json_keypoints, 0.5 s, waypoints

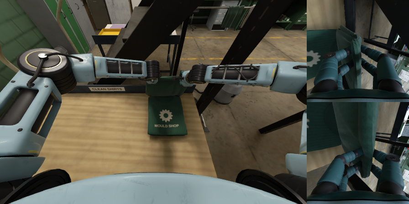R 610 -187 301, 65 1 -76, 76 1 65, 3, tips 18 7 126, 19 26 130, -19 25 130, -19 7 126. L 620 7 312, 65 1 -76, 76 1 65, 4, tips 19 9 129, 19 -11 128, -19 -9 128, -19 10 129. Base. Head 0 54. Camera 128 -1 749, 58 0 -82, 0 -100 0
{"right": {"points": [532.0, -188.9, 392.6, 601.0, -187.3, 293.8, 618.2, -187.2, 308.4], "thumb": [17.8, 7.5, 126.3], "index": [18.6, 26.3, 129.8], "middle": [-18.6, 25.2, 129.7], "ring": [-18.6, 7.1, 126.1]}, "left": {"points": [542.4, 6.4, 403.8, 629.0, 7.6, 319.9, 611.0, 7.3, 304.6], "thumb": [18.9, 8.6, 128.9], "index": [18.6, -11.2, 128.0], "middle": [-18.6, -9.1, 127.9], "ring": [-18.6, 9.8, 129.2]}, "base": [0.0, 0.0, 0.000], "head": [0.000, 0.949]}

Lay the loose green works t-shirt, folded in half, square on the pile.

{"right": {"points": [382.4, -191.3, 252.3, 451.9, -189.8, 154.0, 467.2, -189.6, 166.9], "thumb": [19.0, 24.2, 113.9], "index": [18.6, -9.0, 113.4], "middle": [-18.6, -8.8, 113.3], "ring": [-18.6, 32.4, 103.6]}, "left": {"points": [392.9, 4.6, 263.7, 477.8, 5.2, 178.4, 462.6, 5.1, 165.5], "thumb": [18.6, -12.0, 117.0], "index": [18.6, 19.1, 109.2], "middle": [-18.6, 20.2, 108.3], "ring": [-18.6, -22.2, 107.2]}, "base": [0.1, 0.1, 0.000], "head": [-0.002, 0.948]}
